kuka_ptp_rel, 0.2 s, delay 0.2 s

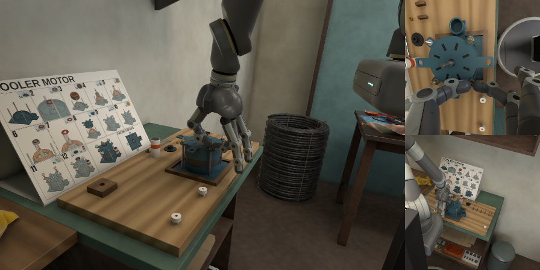R joints -51 48 -47 132 69 28 128, 471 11 116, 12 -15 -98, -97 20 -14, 3, tips 0 -15 158, 30 95 176, 0 11 159, -30 95 176. Torso joints 884. Camera 305 635 379, 28 -90 -34, -95 -32 6

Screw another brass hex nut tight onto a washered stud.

PTP_REL {A1 2.09, A2 -1.49, A3 2.23, A4 -0.04, A5 -2.07, A6 -2.23, A7 -9.39}
GRIP(5.6)
SET_thumb({thumb_x 0.0, thumb_y -6.0, thumb_z 2.0})
SET_middle({middle_x 0.0, middle_y 7.1, middle_z 3.1})
